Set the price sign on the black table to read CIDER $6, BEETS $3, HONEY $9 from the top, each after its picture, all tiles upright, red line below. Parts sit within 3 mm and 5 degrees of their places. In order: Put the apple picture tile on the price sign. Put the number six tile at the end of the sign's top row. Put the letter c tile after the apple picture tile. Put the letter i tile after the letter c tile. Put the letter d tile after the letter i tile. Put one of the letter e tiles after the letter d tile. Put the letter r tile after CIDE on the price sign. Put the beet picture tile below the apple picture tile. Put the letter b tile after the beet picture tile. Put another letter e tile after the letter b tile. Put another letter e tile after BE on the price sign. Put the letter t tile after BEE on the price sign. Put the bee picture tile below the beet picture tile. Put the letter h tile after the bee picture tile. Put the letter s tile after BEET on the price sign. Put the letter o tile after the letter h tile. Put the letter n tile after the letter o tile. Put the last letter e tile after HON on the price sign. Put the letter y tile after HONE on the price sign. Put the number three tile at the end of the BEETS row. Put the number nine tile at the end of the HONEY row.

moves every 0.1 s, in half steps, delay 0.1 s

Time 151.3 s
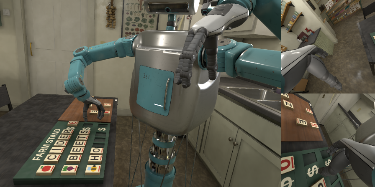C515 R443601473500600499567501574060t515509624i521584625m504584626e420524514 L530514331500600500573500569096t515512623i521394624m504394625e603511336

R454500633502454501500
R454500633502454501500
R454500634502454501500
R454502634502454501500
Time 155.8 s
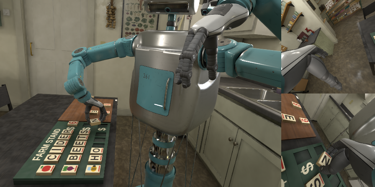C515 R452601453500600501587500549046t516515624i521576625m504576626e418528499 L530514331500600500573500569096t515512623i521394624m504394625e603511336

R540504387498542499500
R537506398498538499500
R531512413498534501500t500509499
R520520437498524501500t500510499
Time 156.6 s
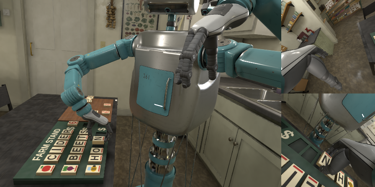C515 R463607423501600500599499511046t515515624i521576625m504576625e422537481 L530514331500600500573500569096t515512623i521394624m504394625e603511336

hold
R500500500499500502500
hold
hold
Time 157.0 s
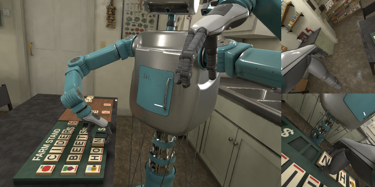C515 R463608423500600500599500511046t515515624i521576625m504576625e422537481 L530514331500600500573500569096t515512623i521394624m504394625e603511336

R498504501500498500500
R499510502
R499514502
R500516500t500507500i500496500
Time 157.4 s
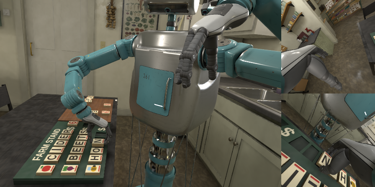C515 R463609423500600500599500511046t515515624i521576625m504576625e423538481 L530514331500600500573500569096t515512623i521394624m504394625e603511336

R500512500t500502500i500499500m500499500
Rt500499500i500501500m500501500
Rt500499500i500501500m500502500
Rt500498500i500502500m500502500
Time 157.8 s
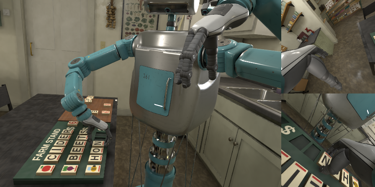C515 R463611423500600500599500511049t515514625i521577625m504577626e423539481 L530514331500600500573500569096t515512623i521394624m504394625e603511336

R500490500t500498500i500503500m500503500
R499480502t500495500i500506500m500506500
R494474515500508500500t500496500
R488472536500520500500
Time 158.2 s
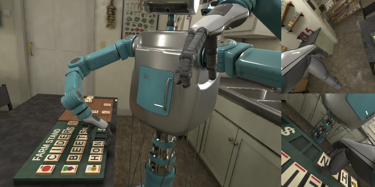C515 R463608424500600500599500511057t515510625i521582625m504582626e422537483 L530514331500600500573500569096t515512623i521394624m504394625e603511336

R475472566500538500500
R466474590501552498500
R461480609501564498500
R455486620500570500500
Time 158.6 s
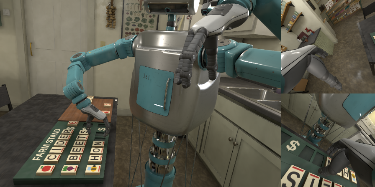C515 R457603439500600500598500480060t515509625i521584625m504584626e421529511 L530514331500600500573500568096t515512623i521394624m504394625e603511336

R454492626500574500500
R453496628501574498500
R451500628501574498500
R452500626502574501500
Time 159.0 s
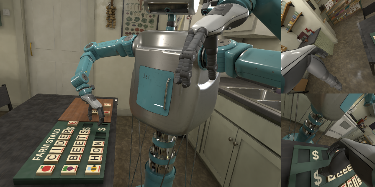C515 R448601466501600499573499432060t515509625i521584625m504584626e433511542 L530514331500600500573500569096t515512623i521394624m504394625e603511336

R451500628502574501500e574412575
R451500628500574500500e580428564
R449502627499574502500e586452558
R451502628502574501500e593476553
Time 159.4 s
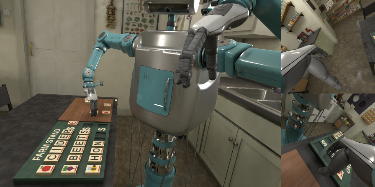C515 R437601493500600500526499403060t515509625i521584625m504584626e450496556 L530514331500600500573500569096t515512623i521394624m504394625e603511336

R454500626502574501500e598492549
R454500624500574500500
R454500626500574500500
R454502626500574500500
